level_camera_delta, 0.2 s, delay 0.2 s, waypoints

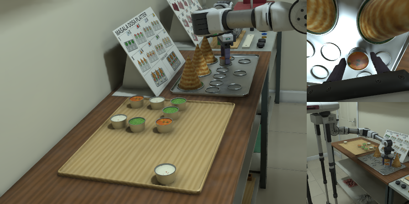R 265 599 1739, -1 100 0, -6 0 100, 66. Base. Camera 631, -4 41 91, 100 10 0

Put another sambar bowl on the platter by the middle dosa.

R499488499500500499500 B500500500
